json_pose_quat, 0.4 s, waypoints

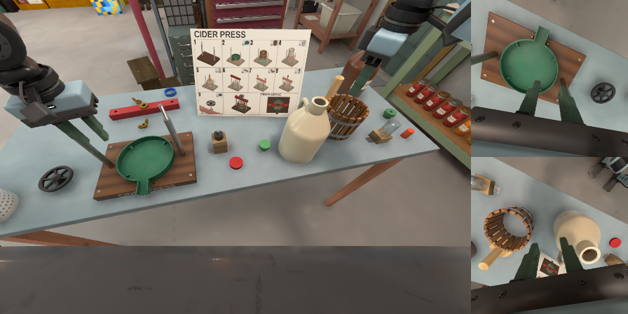R 579 -308 1007, -1 0 -100, -75 66 1, 35. L 455 336 953, 0 1 -100, -37 93 1, 32. Base. Head 0 56. Camera 201 0 1249, 56 0 -83, 0 -100 0
{"right": {"position": [0.579, -0.308, 1.007], "rotation": [0.003, 0.412, -0.911, -0.002], "gripper": 0.035}, "left": {"position": [0.455, 0.336, 0.953], "rotation": [0.002, -0.186, 0.982, 0.004], "gripper": 0.032}, "base": [0.000, 0.000, 0.000], "head": [0.001, 0.979]}

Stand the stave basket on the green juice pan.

{"right": {"position": [0.611, -0.364, 0.936], "rotation": [0.003, 0.505, -0.863, 0.001]}, "left": {"position": [0.451, 0.337, 0.952], "rotation": [-0.003, -0.180, 0.984, 0.004]}, "head": [-0.001, 0.979]}
